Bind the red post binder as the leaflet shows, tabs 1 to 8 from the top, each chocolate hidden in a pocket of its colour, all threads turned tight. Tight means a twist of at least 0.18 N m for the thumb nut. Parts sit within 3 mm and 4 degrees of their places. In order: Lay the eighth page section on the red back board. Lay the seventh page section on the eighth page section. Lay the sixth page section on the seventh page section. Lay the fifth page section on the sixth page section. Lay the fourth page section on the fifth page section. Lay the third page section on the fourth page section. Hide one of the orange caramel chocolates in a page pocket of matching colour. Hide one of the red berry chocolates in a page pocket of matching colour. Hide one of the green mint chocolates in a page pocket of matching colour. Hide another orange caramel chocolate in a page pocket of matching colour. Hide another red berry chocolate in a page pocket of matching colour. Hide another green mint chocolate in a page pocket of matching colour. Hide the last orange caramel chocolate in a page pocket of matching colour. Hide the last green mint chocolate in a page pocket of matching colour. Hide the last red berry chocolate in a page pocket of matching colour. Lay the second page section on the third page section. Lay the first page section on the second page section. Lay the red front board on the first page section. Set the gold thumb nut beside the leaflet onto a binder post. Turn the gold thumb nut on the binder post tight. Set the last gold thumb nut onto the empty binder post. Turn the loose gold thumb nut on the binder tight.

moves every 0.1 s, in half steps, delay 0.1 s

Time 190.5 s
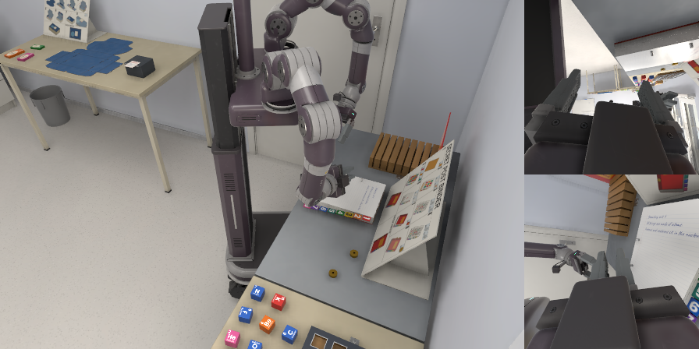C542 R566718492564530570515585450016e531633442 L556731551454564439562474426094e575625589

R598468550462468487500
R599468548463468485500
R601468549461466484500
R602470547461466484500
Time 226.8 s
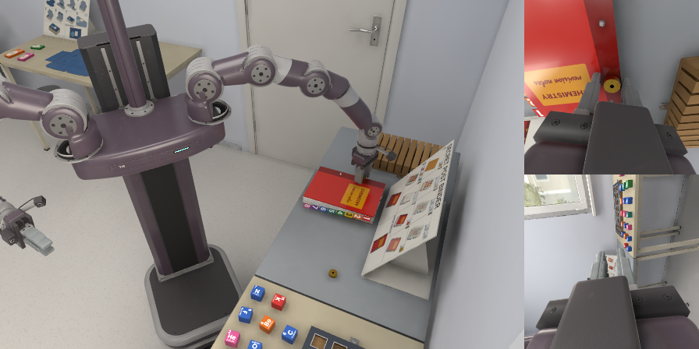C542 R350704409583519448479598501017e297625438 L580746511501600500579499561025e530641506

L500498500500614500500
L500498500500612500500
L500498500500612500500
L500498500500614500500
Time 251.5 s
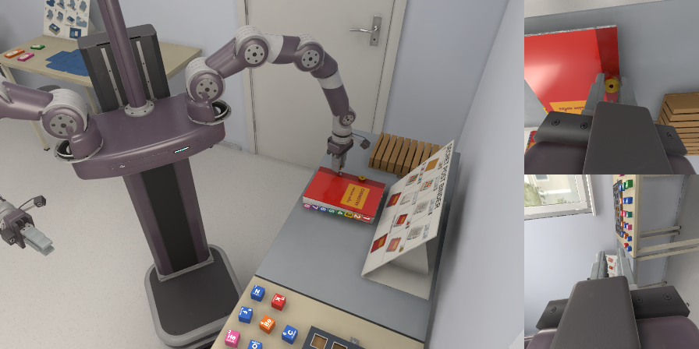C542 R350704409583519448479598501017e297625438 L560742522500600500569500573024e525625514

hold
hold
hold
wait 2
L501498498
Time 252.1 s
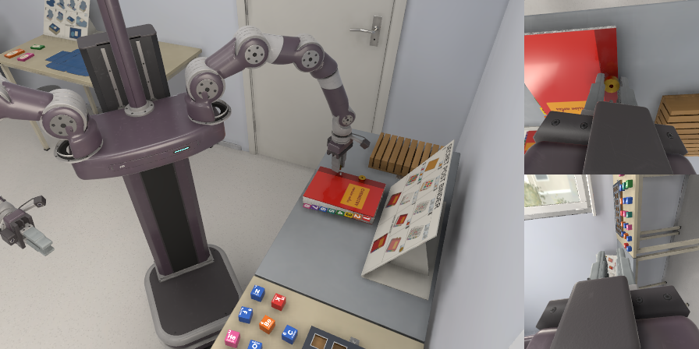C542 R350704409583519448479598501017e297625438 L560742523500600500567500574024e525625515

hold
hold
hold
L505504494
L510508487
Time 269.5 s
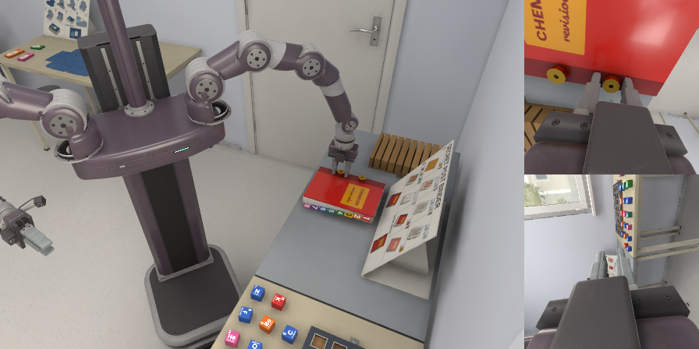C542 R350704409583519448479598501017e297625438 L562747520500600500411500545036e526631513

L500498500500388500500
L501498498500386500500
L501500498500388500500
L500500500500388500500
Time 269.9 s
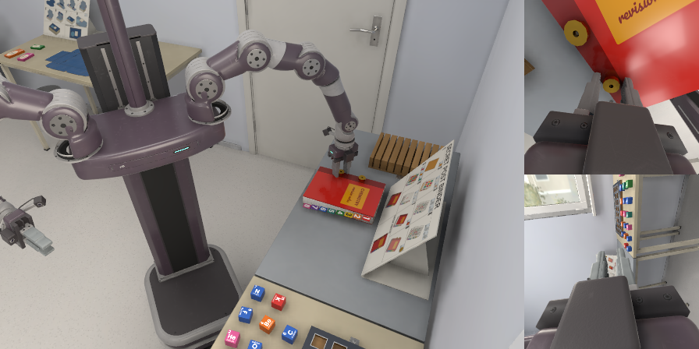C542 R350704409583519448479598501017e297625438 L562747520500600500413500452036e526631513

L498498499499388502500
L498498499499386502500
L500498500500386500500
L500500500500386500500
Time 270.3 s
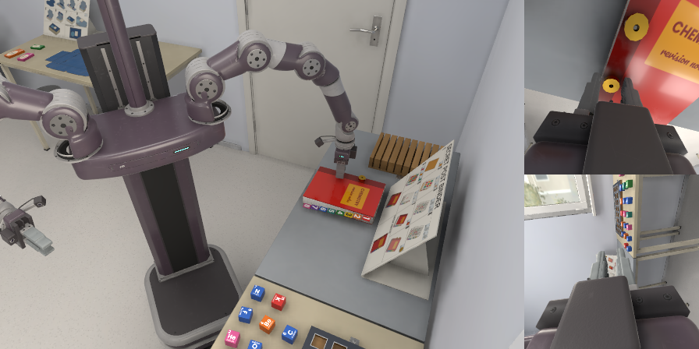C542 R350704409583519448479598501017e297625438 L562747520500600500480500402036e526631513

L500500500500388500500
L500498500500388500500
L499498497500386500500
L498498499500386500500
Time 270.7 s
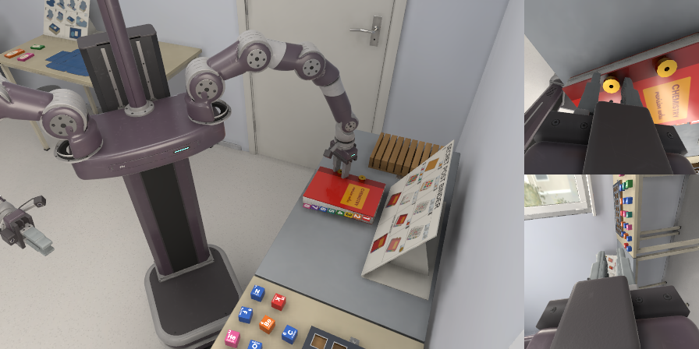C542 R350704409583519448479598501017e297625438 L562747520500600500561500421036e526631513

L500500500500386500500
L500500500500386500500
L500498500500386500500
L498498499498388499500
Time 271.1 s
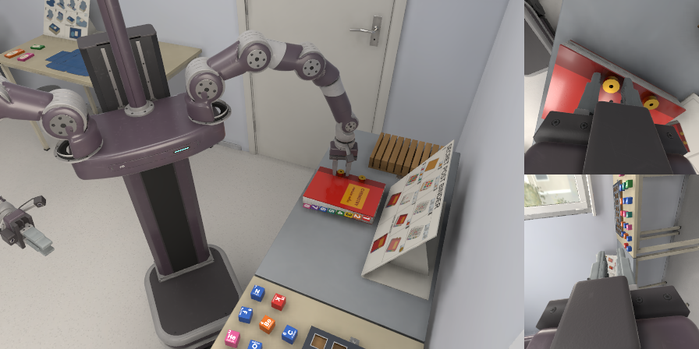C542 R350704409583519448479598501017e297625438 L562747520500600500600500496036e526631513

L498498499500388500500
L500500500500388500500
L501500498500386500500
L501498498500386500500
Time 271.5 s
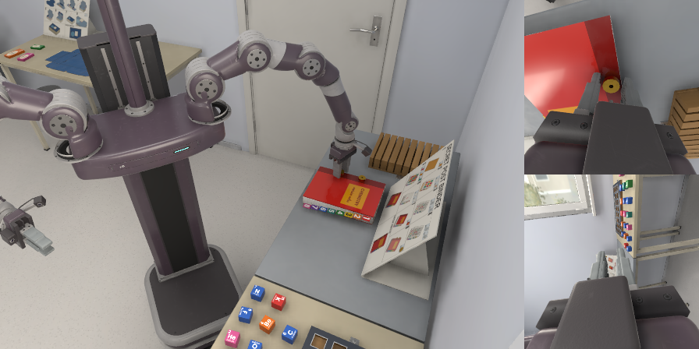C542 R350704409583519448479598501017e297625438 L562747520500600500568500573036e526631513

L500498500500396500500
L498500499500436500500
L498500499500478500500
hold
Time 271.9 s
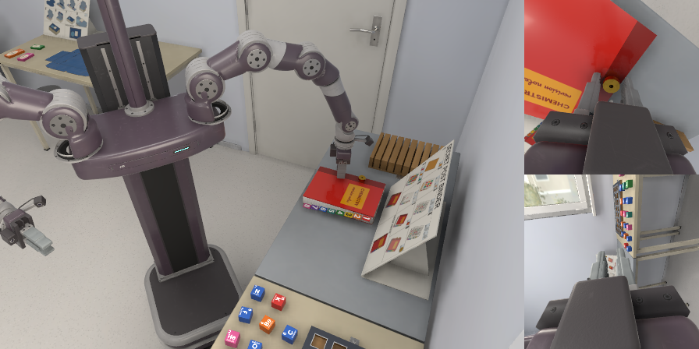C542 R350704409583519448479598501017e297625438 L562747520500600500513500599036e526631513

L500498500
L500498500500510500481
L500498500500550500500
L500500500500590500500
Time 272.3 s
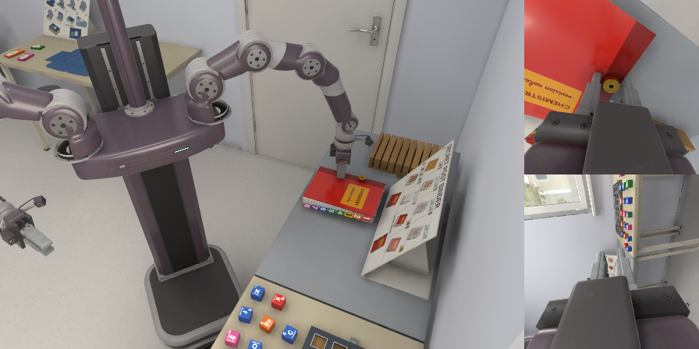C542 R350704409583519448479598501017e297625438 L562747520500600500521500598025e526631513

L500500500501610498500
L500500500501612498500
L500500500500614500500
L500500500500612500490
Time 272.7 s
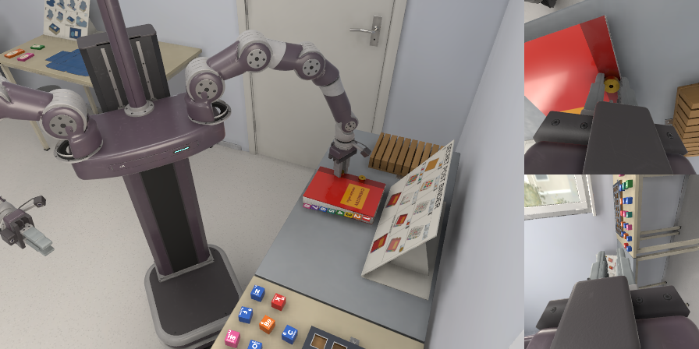C542 R350704409583519448479598501017e297625438 L562747520500600500586500551025e526631513

L500500500500612500500
L500500500500612500500
L500500500501614498500
L498500499501614498500
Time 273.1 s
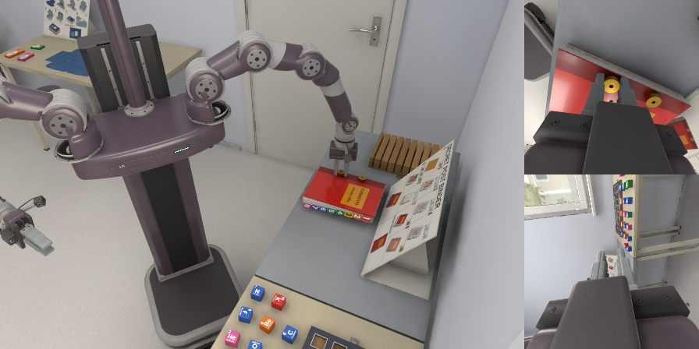C542 R350704409583519448479598501017e297625438 L562747520500600500595500467024e526631513

L498500499500612500500
L498500499500612500500
L498500499500612500500
L498500499500614500500
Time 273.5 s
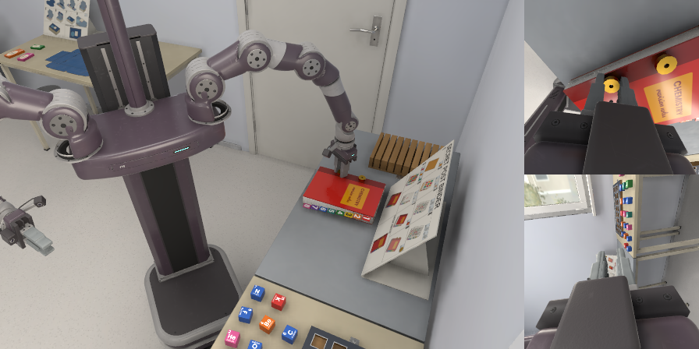C542 R350704409583519448479598501017e297625438 L562747520500600500537500407024e526631513

L498500499500612500500
L498500499501612498500
L498500499501612498500
L498500499500614500500
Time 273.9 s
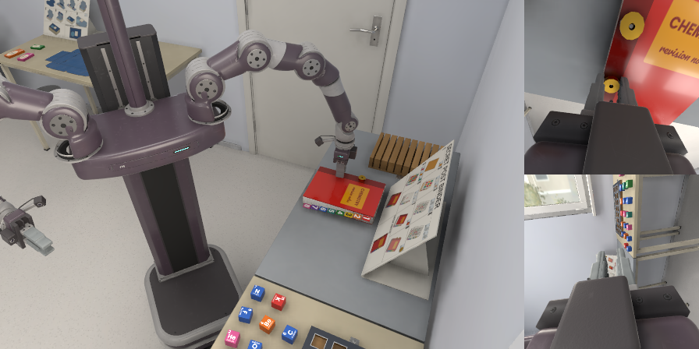C542 R350704409583519448479598501017e297625438 L562747520501600500453500412024e526631513

L500500500502614501500
L500500500502614501500
L500500500500614500500
L500500500501614498500
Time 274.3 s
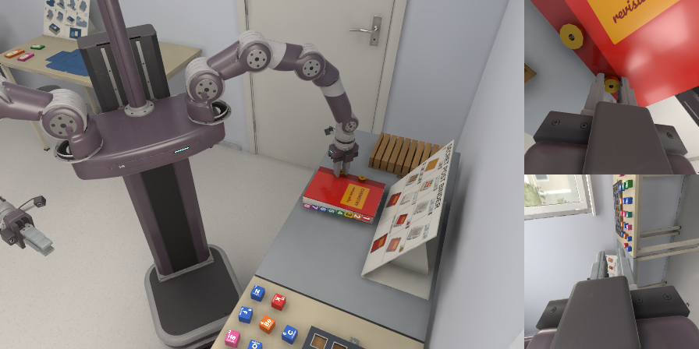C542 R350704409583519448479598501017e297625438 L562747520500600500402500479024e526631513

L500500500501612498500
L500500500500612500500
L500500500500612500500
L500500500500606500500
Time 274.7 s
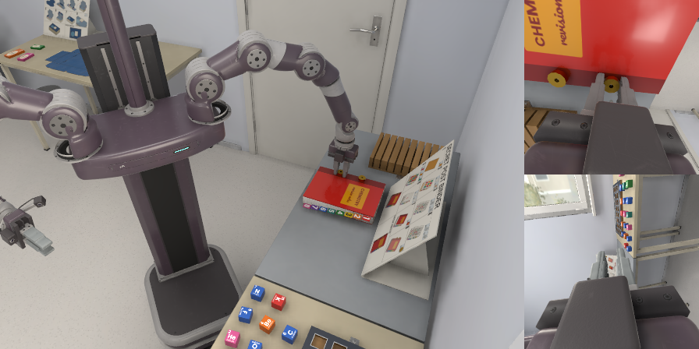C542 R350704409583519448479598501017e297625438 L562747520500600500420500560024e526631513

L500500500500566500500
hold
hold
L500500500500500500500
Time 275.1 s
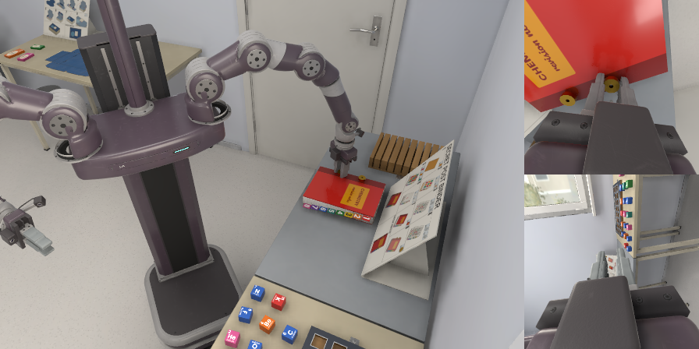C542 R350704409583519448479598501017e297625438 L562747520500600500450500587024e526631513

hold
L500500500500492500512
L500500500500452500500
L500498500500410500500
L500498500500390500500
